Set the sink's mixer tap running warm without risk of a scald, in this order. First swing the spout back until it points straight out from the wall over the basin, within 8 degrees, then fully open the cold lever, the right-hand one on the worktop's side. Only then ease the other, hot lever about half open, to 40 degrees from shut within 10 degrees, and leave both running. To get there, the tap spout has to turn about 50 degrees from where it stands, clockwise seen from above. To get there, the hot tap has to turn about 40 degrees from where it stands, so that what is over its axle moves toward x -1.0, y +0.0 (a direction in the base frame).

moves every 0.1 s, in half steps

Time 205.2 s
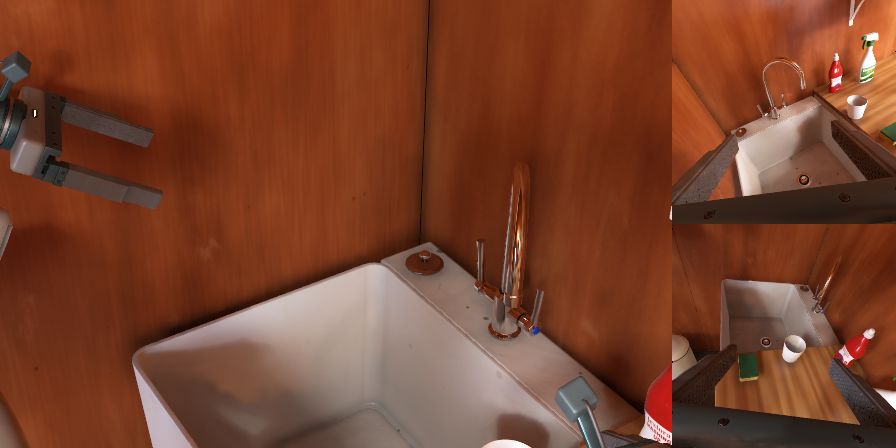C533 R542694436489560579597489521128e546711319 L439684554586547521519507402128e344724516

R498498498 L499498496500500500497
L508504499498498500500
L524512503494496499492
L551528509488490500500
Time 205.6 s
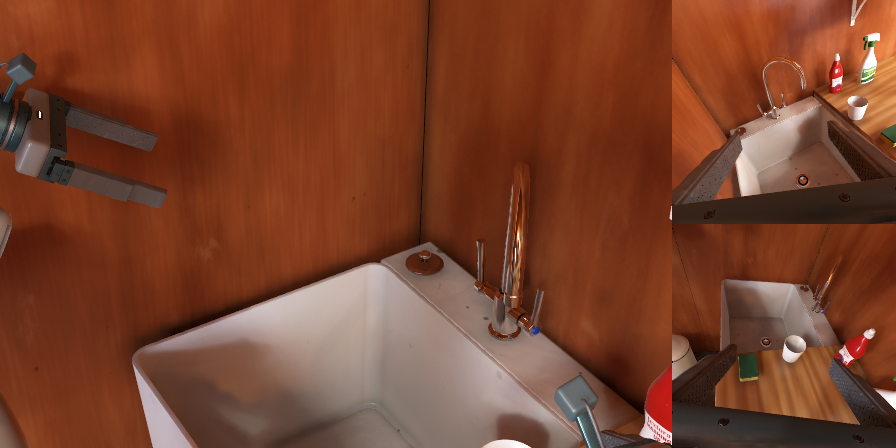C533 R542694436489560579597489521128e546711319 L441685554586547521521505402119e345725516

L580544517480486501492
L604552520475480505500
L620552521471476506493
L629544520471472508500
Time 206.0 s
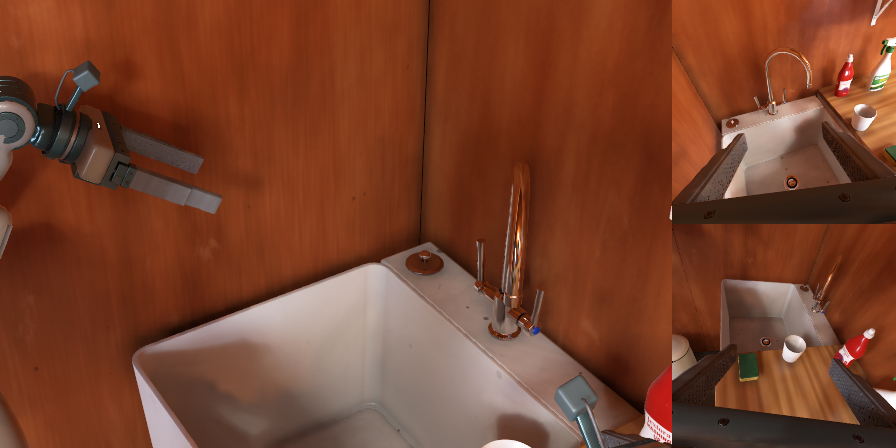C533 R542694436489560579597489521128e546711320 L458693558582553523531492405104e349722521

L633536518470470510493e576442575
R499498496 L629526518474470511500e595442576
L623518515476470513500
L615512512478472513494
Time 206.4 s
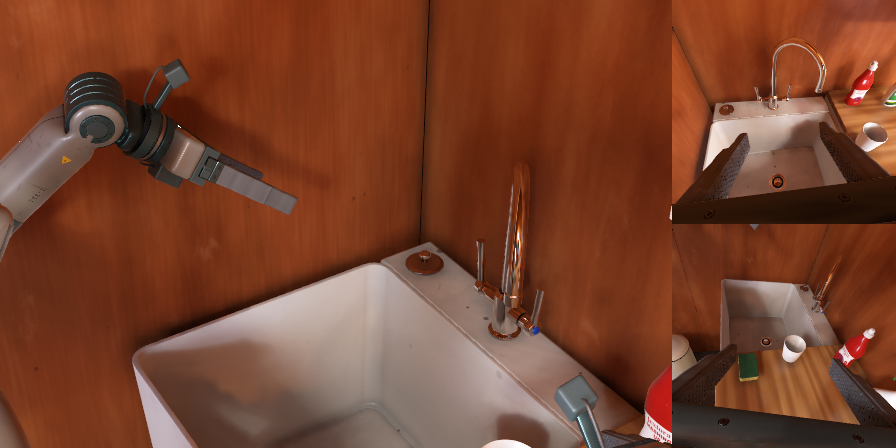C533 R542695436489560579597489521128e546711320 L479698561574562527547481414090e363713533

L612506509480470513500
R499498496 L612502507480470513493
L619498504482468514500
L629494504482466516494
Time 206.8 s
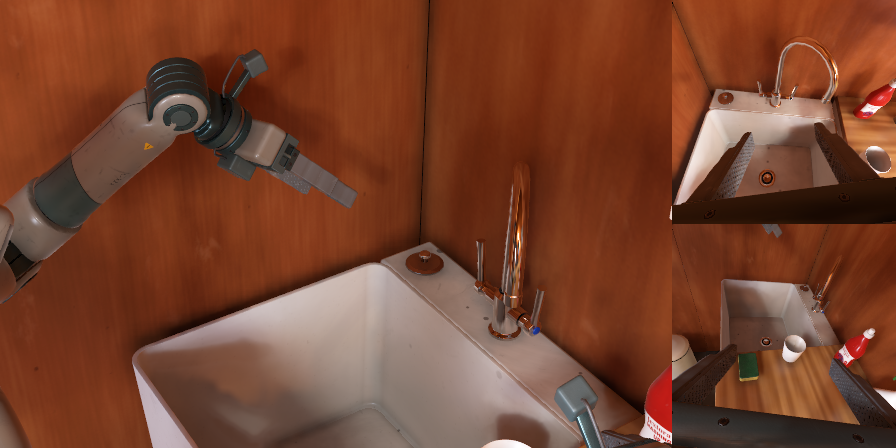C533 R542694436489560579597489521128e546711319 L497699563564571531562476425077e386708540

L635494500483464520500e699456505
L638492497483462520494e685426505
L638492495485462522500e669400503
L634490494487460520494e658384496
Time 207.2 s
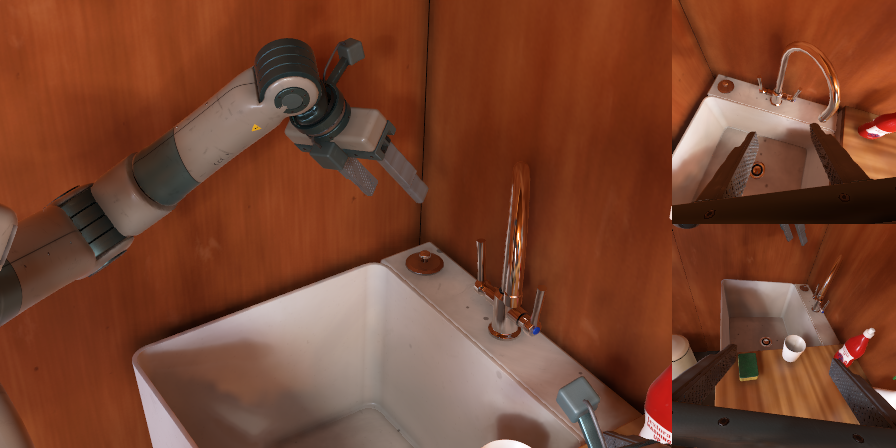C533 R542695436489560579597489521128e546711319 L519699563548581534578478442065e416699541

L634492496489460521500e656376483
L632494496491458521495e660378464
L626496495491460521500e665390442
L620498492493462521500e664398422
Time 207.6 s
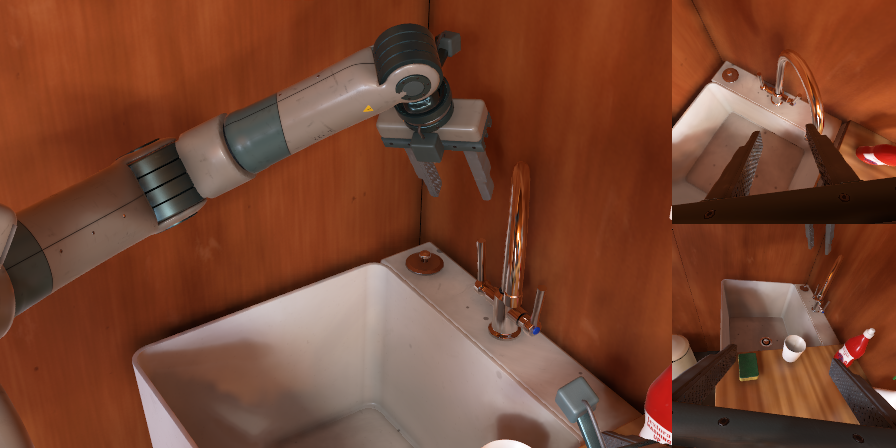C533 R542695436489560579597489521128e546711319 L541699563529588538592485463061e441680537

L606498490496468518500e651406414
L586498492498474514500e627420415
L557496494499480510500
L531496496499488504497
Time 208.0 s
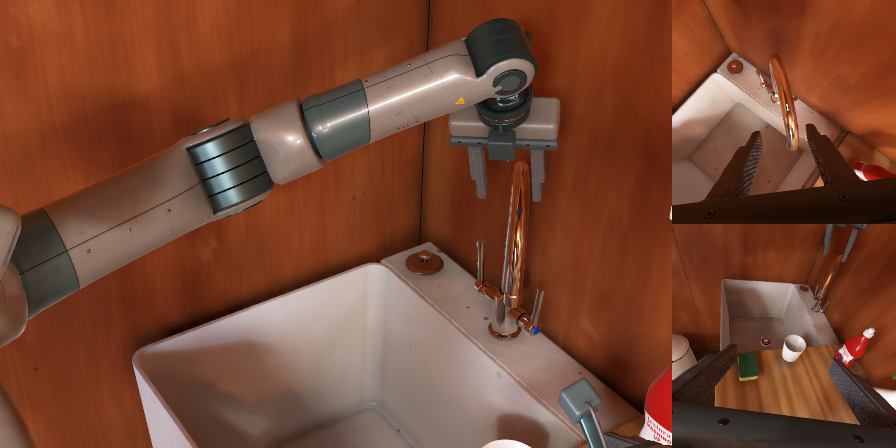C533 R542695436489560579597489521128e546711319 L555699562516591539597493477061e462666525

hold
hold
hold
hold
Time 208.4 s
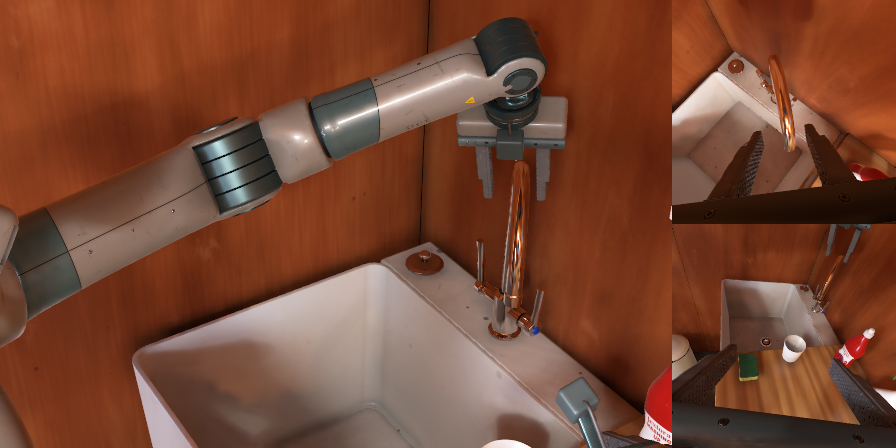C533 R542694436489560579597489521128e546711319 L555699562515591539597493478058e465664522

hold
hold
L496498497
hold
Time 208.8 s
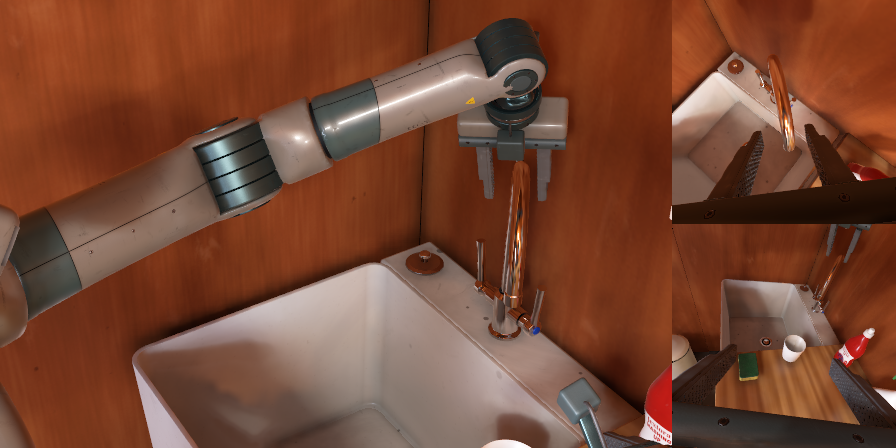C533 R542695436489560579597489521128e546711319 L556699562515591539597493478058e465665522

L498510502
L501522508500500500495
L506540515
L509552519500500500492
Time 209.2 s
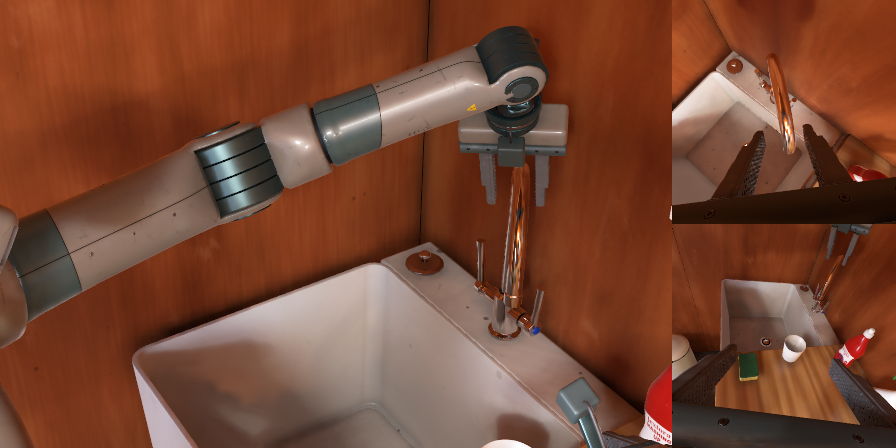C533 R542695436489560579597489521128e546711319 L557703564515591539597493478050e465666522

L511562522
L511564522
L509556519502498500500
L506546515
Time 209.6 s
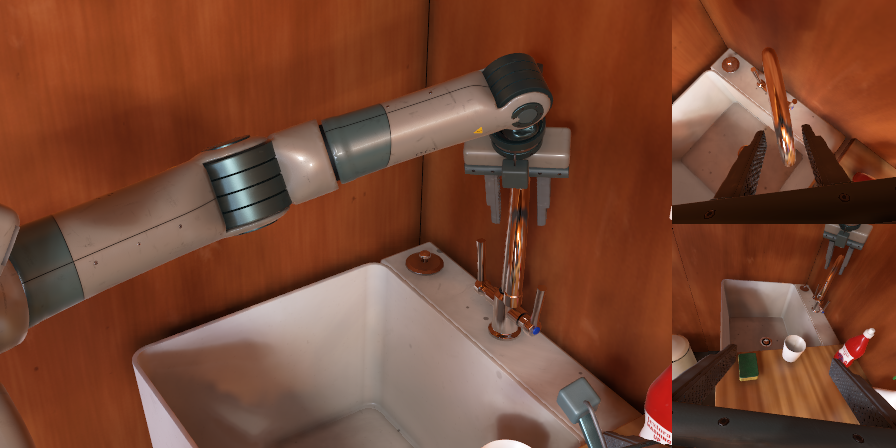C533 R542695436489560579597489521128e546711319 L559713567515591539597494478050e467669519

L503530510
L499516506500500498500
hold
L496500499500500498493
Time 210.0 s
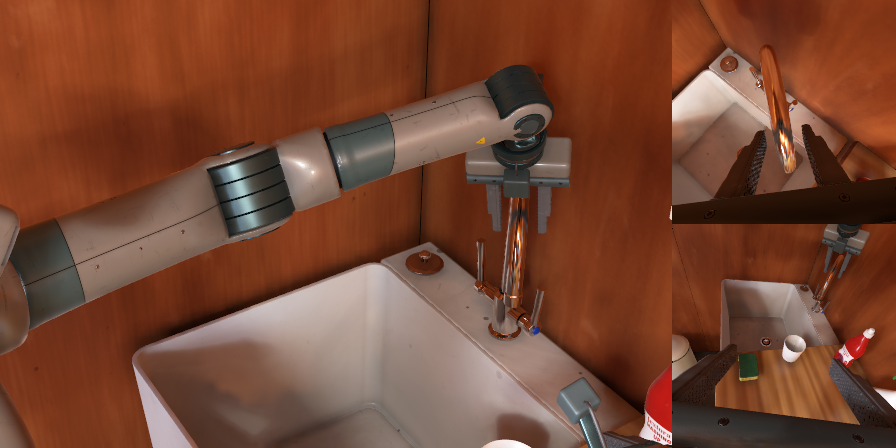C533 R542694436489560579597489521128e546711319 L559717569515591540597493479049e468670518

hold
hold
hold
L496496499500500500460
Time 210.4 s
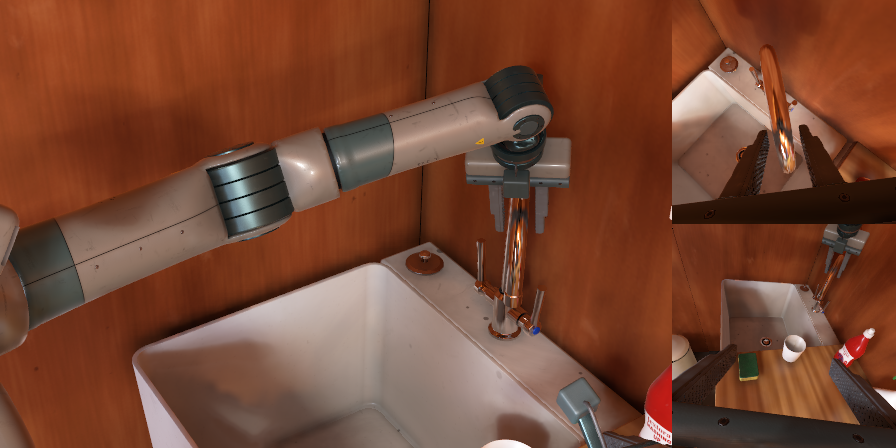C533 R542695436489560579597489521128e546711319 L560717569515590540597493479028e468670519

L496496499500500500460
L496496499500500500490
L496496499500500500490
L496496499500500500490
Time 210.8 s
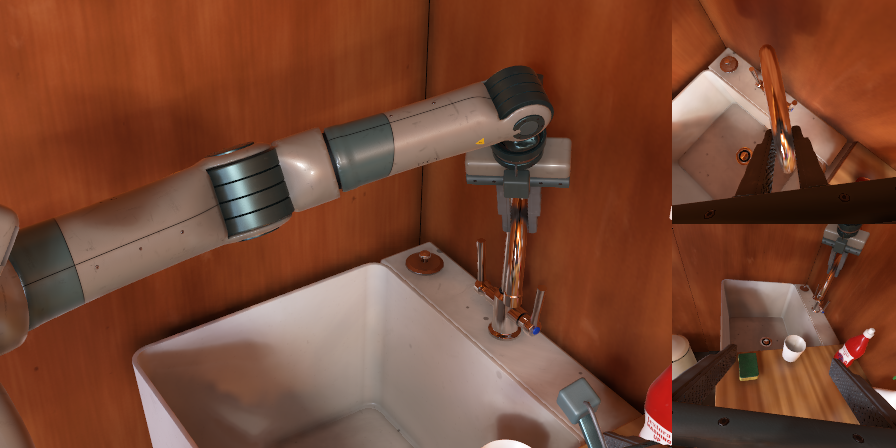C533 R542695436489560579597489521128e546711319 L560717569515590540597493479023e468670518

hold
hold
hold
hold
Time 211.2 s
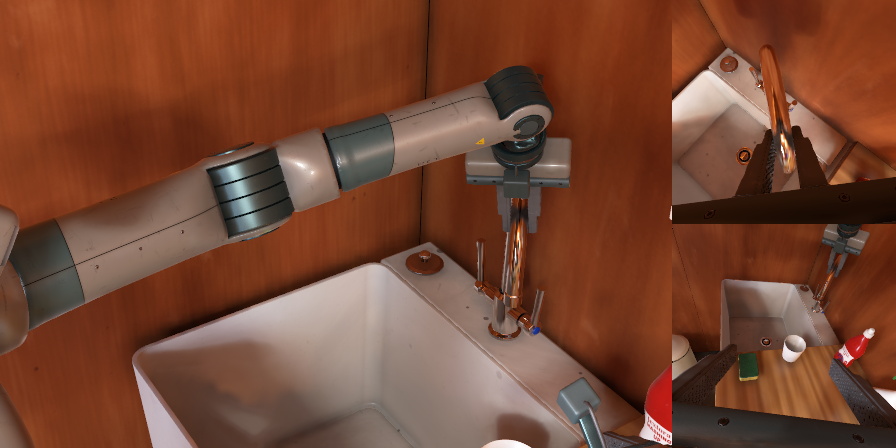C533 R542695436489560579597489521128e546711319 L560717569515590540597493479023e468670518

L488496500500506500500
L477496503500514500500
L463496507500528500500
L450496513500538500500
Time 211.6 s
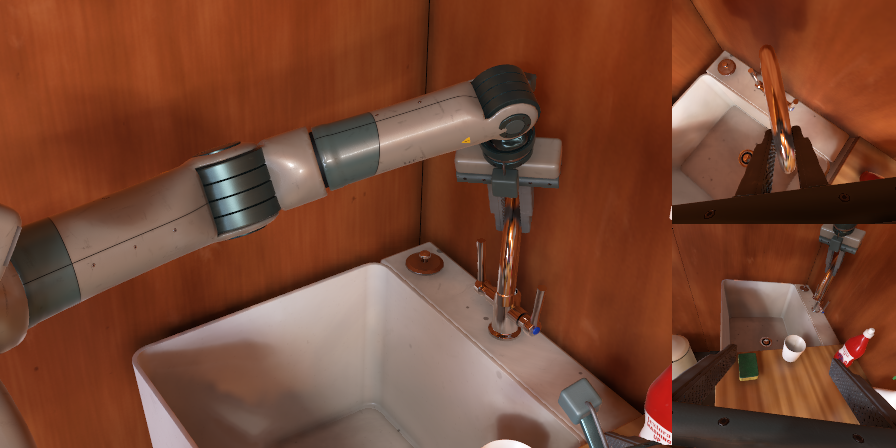C533 R542695436489560579597490521128e546711319 L557717569518590539595493471023e464672522

L443496516498544500500
L441496520498544500500
L444496523498544500500
L446496525500542500500
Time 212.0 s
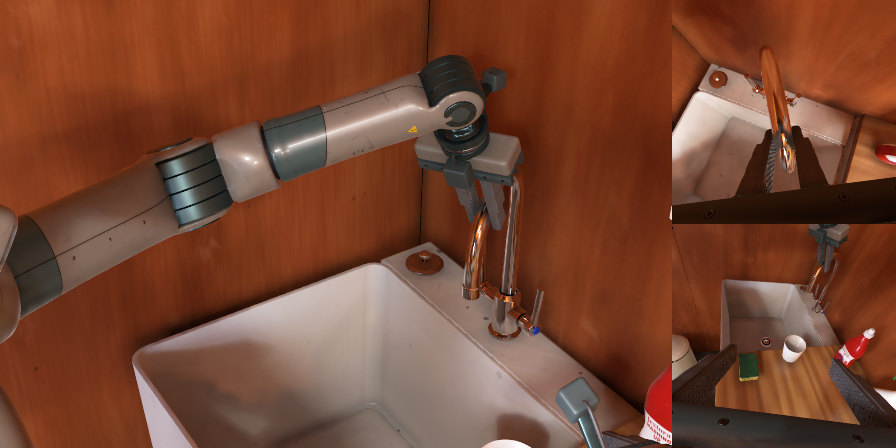C533 R542694436489560579597489521128e546711319 L548717572527590533585493447023e450677533

L450496529500542500500
L451496532500542500500
L453496534500540500500
L455496536500540500500
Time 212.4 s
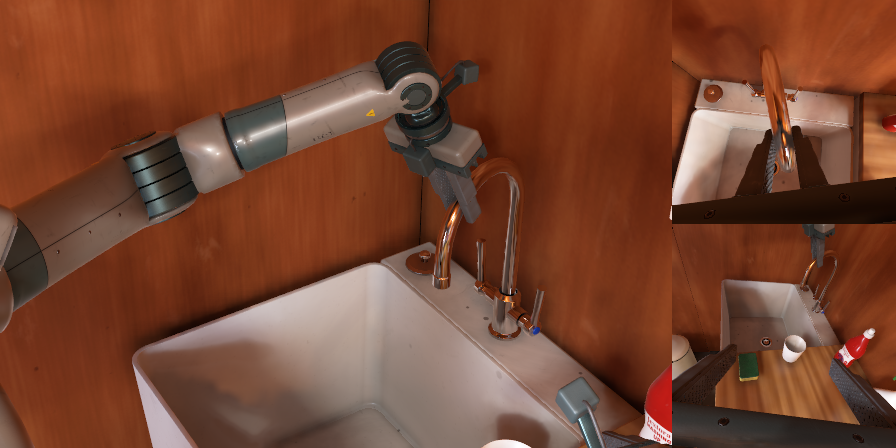C533 R542694436489560579597489521128e546711319 L540717577534591525569493428023e438678539

L456496540500542500500
L458496543500542500500
L465496538500536500500
L474496529500526500500
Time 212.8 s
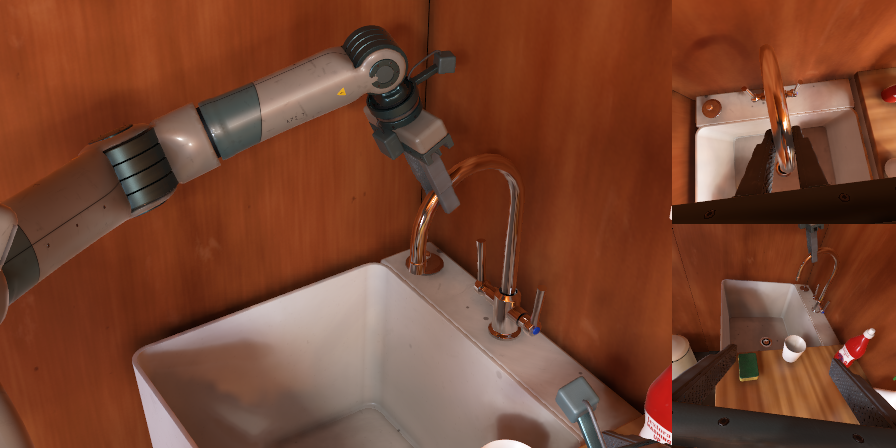C533 R542695436489560579597489521128e546711319 L535717584539591516550493413023e432677542

L483496518
hold
L492496503500500500500
hold
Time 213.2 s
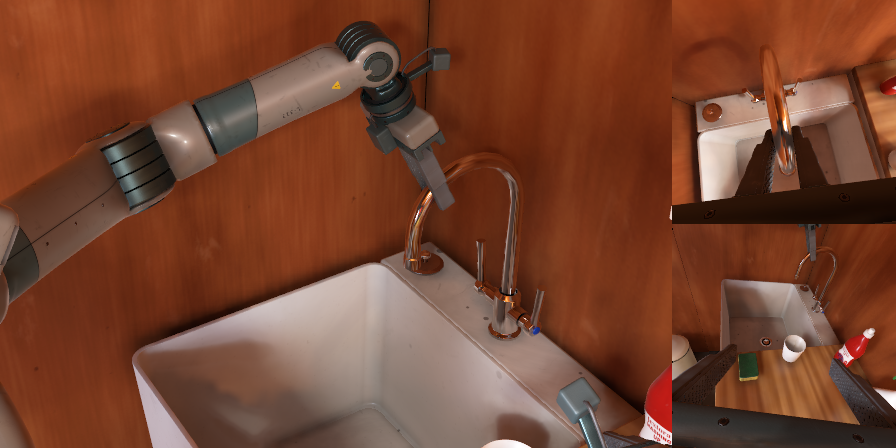C533 R542695436489560579597489521128e546711319 L534717585540591514545493411023e431677542

hold
L494496499
L494496499500498500521
hold
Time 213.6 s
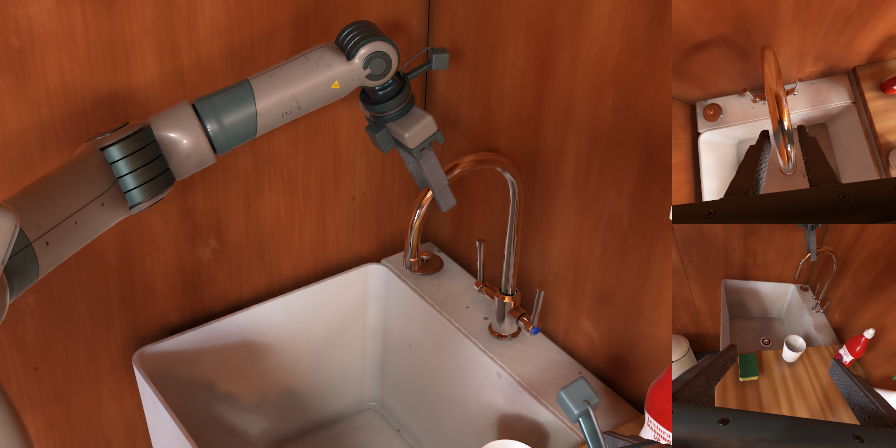C533 R542695436489560579597489521128e546711319 L533717586540591514545493411044e430677542

hold
hold
L497490495500498500506
L491476493
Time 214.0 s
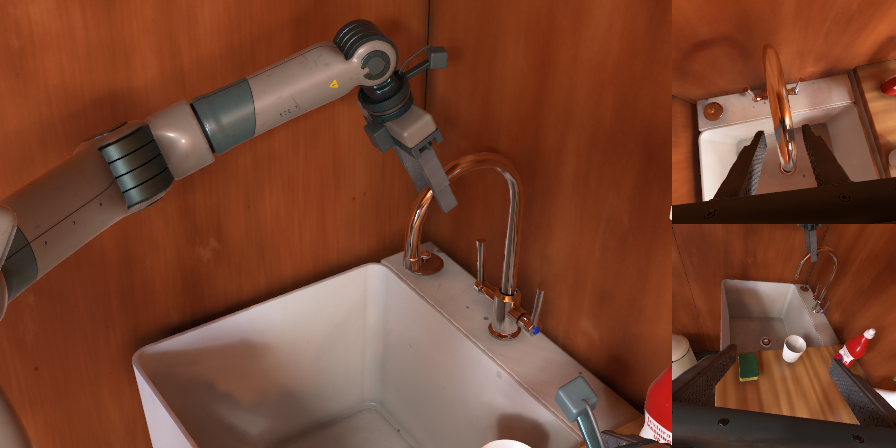C533 R542695436489560579597489521128e546711319 L533716586540591514546493412050e430677542

L482452487
L474424482503498496500
L492418471509496493500
L526434457518494486500
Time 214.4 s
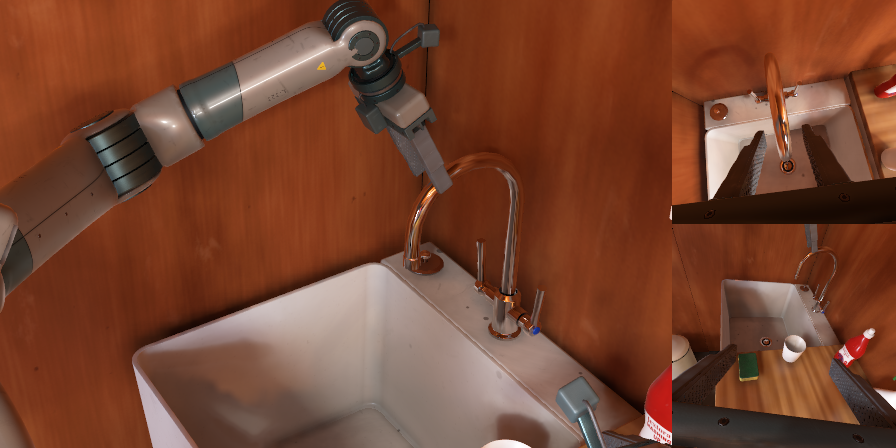C533 R542694436489560579597489521128e546711319 L531706583542589517547495412050e427674544

L564462448527490480497
L594484450532488476500e535536481
L612498465534488474497e554536473
L621508488532490474500e567536465
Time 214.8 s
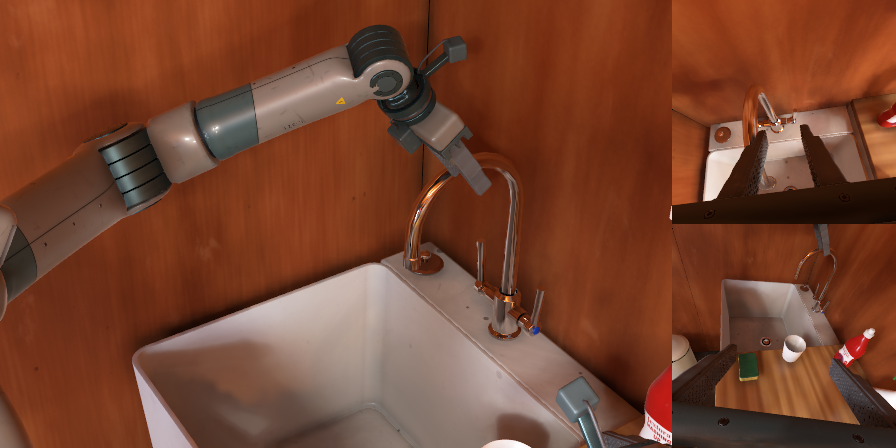C533 R542695436489560579597489521128e546711319 L545703577550579534553503415045e430677542

L620516510530490476500
L615522528525492479500
L600522534523492483500
L579516531518494486500
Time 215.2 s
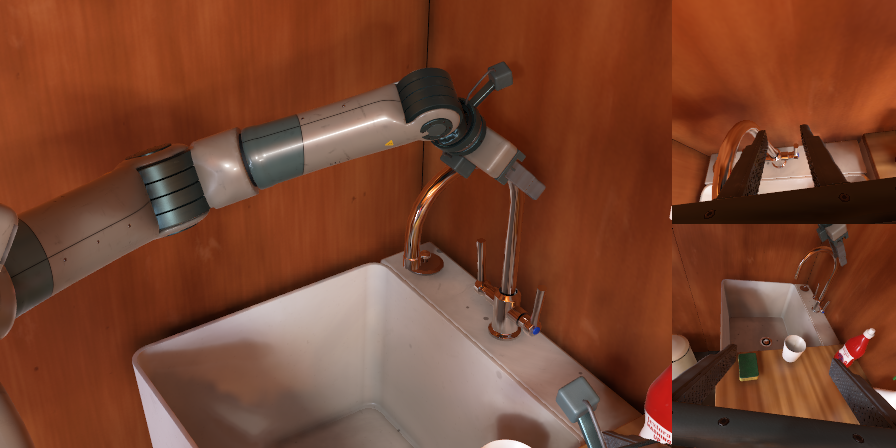C533 R542695436489560579597489521128e546711319 L564707581556568547557508419045e442681536

L552510521514496490500
hold
hold
L500498502
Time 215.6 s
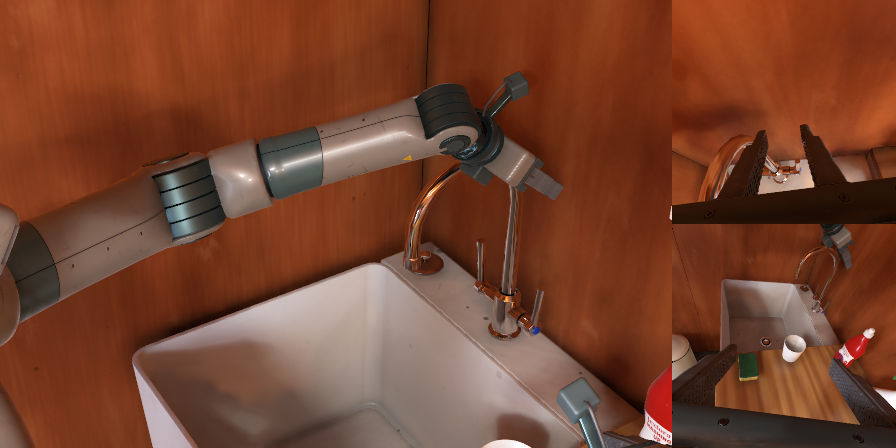C533 R542694436489560579597489521128e546711319 L569708583558564550559510420045e447682533

hold
hold
hold
R498504500e499508504 L496504499e509504495
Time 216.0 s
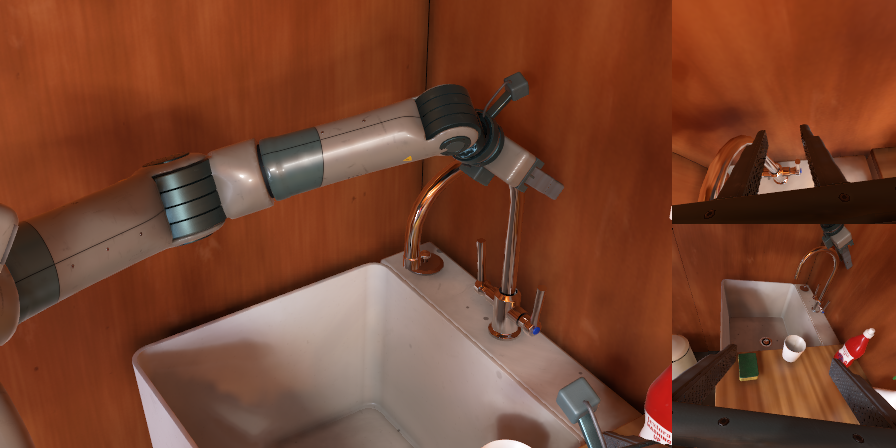C533 R542695436489560579597489521128e546711319 L569708583558564550559510420045e447682533

R498514500e499518504 L496514499e509516495
R496528499e499532504 L496528499e509530495
R498544500e500546502 L496542497e509542495
R498558500e498556500 L498556498e509554495
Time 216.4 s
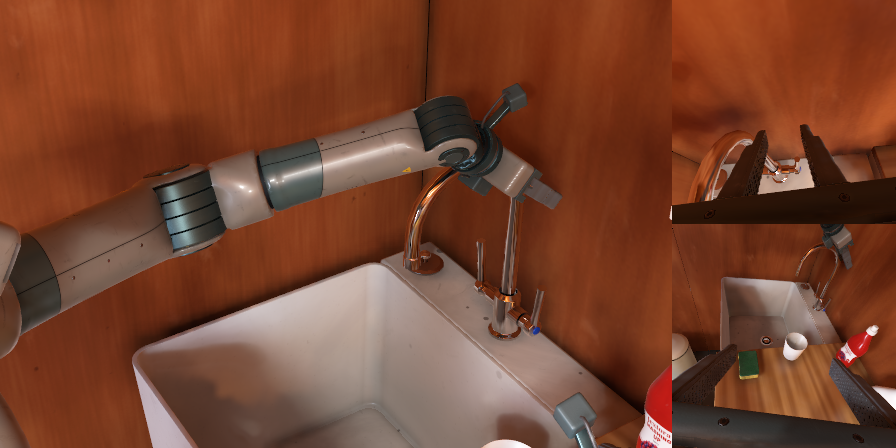C533 R542700436489560579597489521128e546714319 L569713583558564550559510420045e447686533

R498564498e496562499 L498562498e507560495
R498560498e498562500 L498560500e507558495
R498558498e498562502 L496558497e507558495
R498552500e500556502 L496552497e509556495
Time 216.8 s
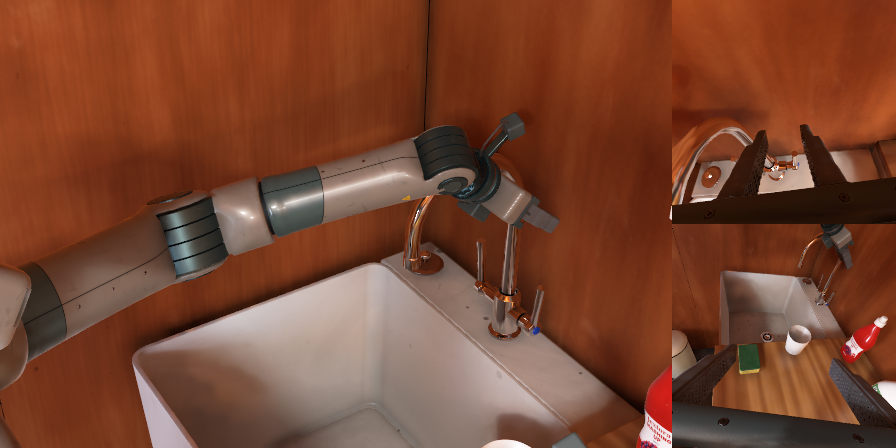C533 R542710436489560579597489521128e545724319 L569723583558564550559510420045e447695533

R498550500e501554504 L496550497e509554495
R498550500e501554504 L498550500e509552495
R498554498e500556502 L498554500e509554495
R496552497e500556502 L498552500e509554495
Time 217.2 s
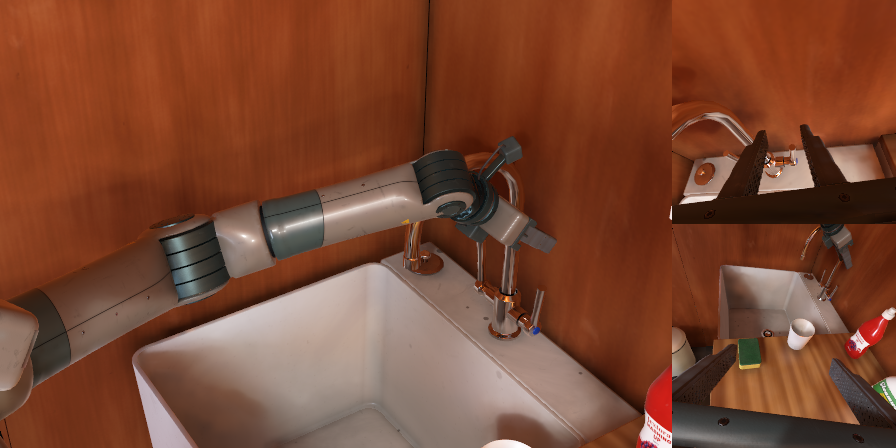C533 R542719436489560579597489521128e545733319 L569732583558564550559510420045e447704533

R496552497e500556502 L498552498e509554495
R496552499e499556504 L496552497e507554495
R498550500e501554504 L496548497e507552495
R498552500e501554504 L496550497e507552495
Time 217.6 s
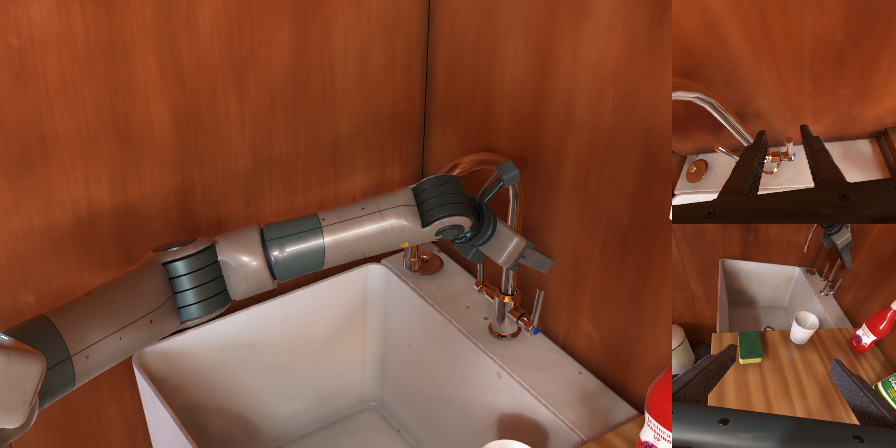C533 R542727436489560579597489521128e545742319 L569741583558564550559510420045e447713533

R498552500e502554502 L498550500e509554495
R498552498e502556502 L498552500e509554495
R498554498e501558504 L498554500e509556495
R498550498e503556506 L498550498e508554497
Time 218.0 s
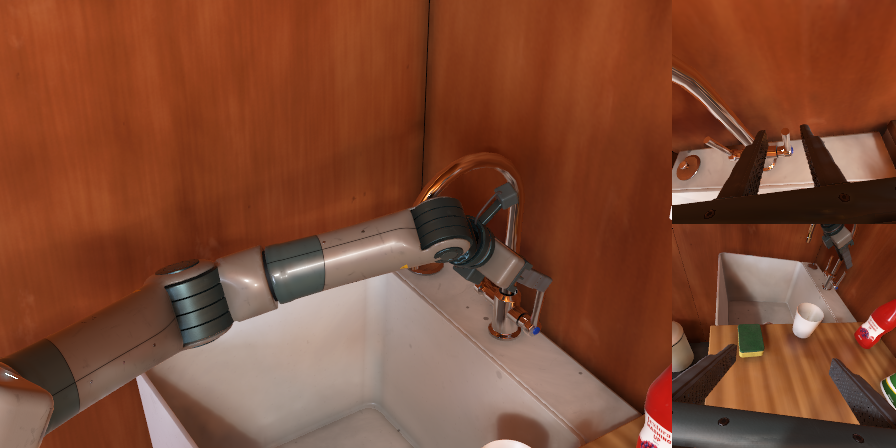C533 R542736436489560579597489521128e545750319 L569749583558564550559510420045e447721533

R498542500e505550509 L496542497e508550497
R498526500e505536507 L496526497e508534497
hold
hold
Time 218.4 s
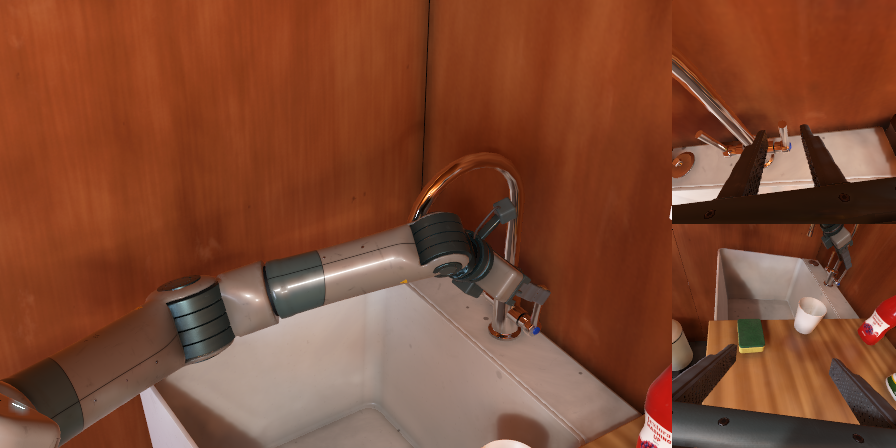C533 R542740436489560579597489521128e546757319 L569754583558564550559510420045e447728533

hold
hold
hold
L509510509500500500497
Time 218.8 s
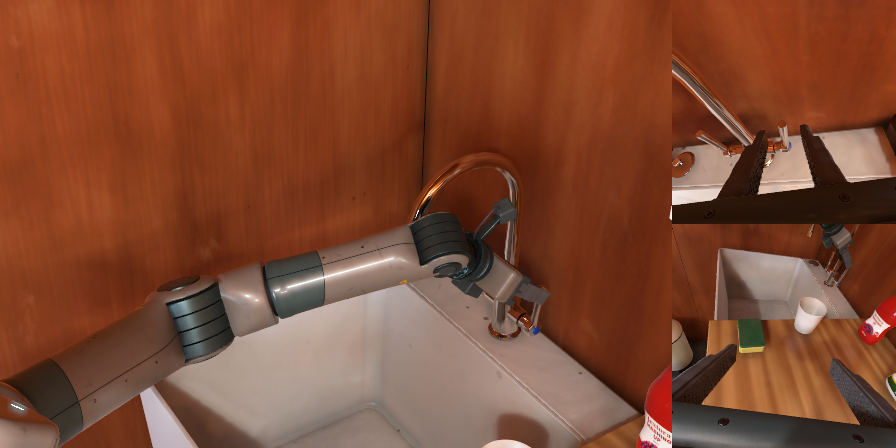C533 R542741436489560579597489521128e546757319 L569754583558564550559510420044e447728533

L518522519500500500493
L530534532
L537542539
L537542537
